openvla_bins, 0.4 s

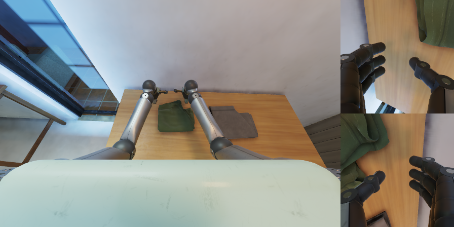R 121 -133 878, 2 8 100, 5 -100 8, 39, tips 0 -29 145, 23 28 146, 0 27 147, -23 28 147. L -107 -131 876, 5 9 99, -7 99 -9, 39, tips 0 29 145, 23 -27 146, 0 -28 147, -23 -28 146. Base. Head 0 60. Camera 797, 0 -50 -87

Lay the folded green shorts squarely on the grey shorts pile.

151 146 105 123 128 125 79 128 128 128 128 128 128 128 128 128 128 128 128 112 142 108 123 125 124 78 128 128 128 128 128 128 128 128 128 128 128 128 128 128 128 128 128
